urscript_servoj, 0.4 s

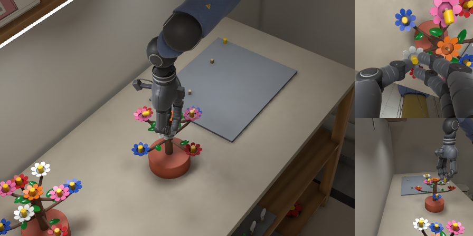R joints 126 2 -119 89 -65 36 -98, 763 135 238, -1 -2 -100, 6 -100 2, 3, tips 0 -13 177, 15 16 179, -15 10 177. Torso joints 550. Base. Camera 306 1153 1390, 27 -65 -71, -93 -36 -3
servoj([2.1983, 0.0386, -2.0717, 1.5540, -1.1348, 0.6342, -1.7103])
rq_move(249)
set_thumb([0.000, -0.013, 0.177])
set_index([0.015, 0.016, 0.179])
set_middle([-0.015, 0.010, 0.177])
set_torso([0.550])
set_base([0.000, 0.000, 0.0000])

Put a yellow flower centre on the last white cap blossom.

rq_move(238)
set_thumb([0.000, -0.017, 0.177])
set_index([0.015, 0.019, 0.179])
set_middle([-0.015, 0.014, 0.177])
set_base([0.000, 0.000, -0.0001])
